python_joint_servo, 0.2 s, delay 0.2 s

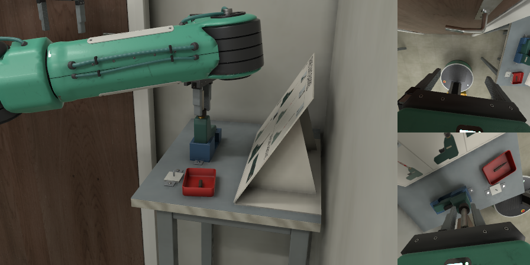R joints 106 63 -109 97 -83 85 -51, 585 -418 146, -1 0 -100, -99 11 1, 35. L joints 114 14 -90 86 -67 97 -107, 555 -20 341, 0 0 -100, 0 -100 0, 110. Torso joints 557. Base. Camera -422 -826 529, 85 35 -38, 38 -92 -1
right.servo_j([1.857, 1.103, -1.899, 1.697, -1.448, 1.488, -0.890])
right.gripper.move(0.035)
left.servo_j([1.995, 0.245, -1.576, 1.503, -1.167, 1.692, -1.860])
left.gripper.move(0.110)
torso.move(0.557)
base.move(0.000, 0.000, 0.000)

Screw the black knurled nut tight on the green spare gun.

right.servo_j([1.841, 1.105, -1.876, 1.700, -1.459, 1.495, -1.741])
left.servo_j([1.995, 0.244, -1.576, 1.502, -1.166, 1.693, -1.860])
